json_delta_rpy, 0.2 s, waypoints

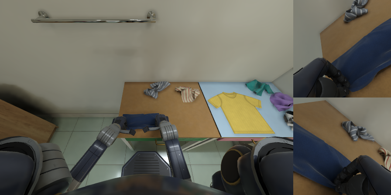R 340 -75 797, 0 3 -100, 100 1 0, 0, tips 15 39 126, 25 49 125, 7 51 127, -10 40 60, -21 40 54. L 325 148 796, 0 -4 -100, -100 0 0, 0, tips 15 -39 126, 24 -48 125, 7 -50 126, -10 -40 60, -21 -40 54. Base. Head 0 54. Camera 102 1 1448, 58 0 -81, 0 -100 0

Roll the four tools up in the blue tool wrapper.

{"right": {"position": {"x": 1.5, "y": 0.4, "z": -2.1}, "rotation": {"roll": 0.1, "pitch": 0.1, "yaw": 0.0}, "thumb": {"thumb_x": 1.0, "thumb_y": 16.0, "thumb_z": -5.0}, "index": {"index_x": -2.6, "index_y": -6.0, "index_z": -2.4}, "middle": {"middle_x": -1.0, "middle_y": -7.2, "middle_z": -3.8}, "ring": {"ring_x": -0.1, "ring_y": 0.1, "ring_z": -1.3}, "little": {"little_x": 0.2, "little_y": 0.2, "little_z": -1.5}}, "left": {"position": {"x": 1.5, "y": -0.6, "z": -2.2}, "rotation": {"roll": 0.0, "pitch": 0.1, "yaw": 0.0}, "thumb": {"thumb_x": 1.2, "thumb_y": -13.5, "thumb_z": -4.4}, "index": {"index_x": -1.8, "index_y": 4.4, "index_z": -1.9}, "middle": {"middle_x": -0.9, "middle_y": 6.5, "middle_z": -3.4}, "ring": {"ring_x": -0.1, "ring_y": -0.1, "ring_z": -1.3}, "little": {"little_x": 0.2, "little_y": -0.2, "little_z": -1.5}}, "base": {"forward": -0.1, "left": -0.1, "turn_left": 0.0}, "head": {"pan": -0.1, "tilt": 0.0}}
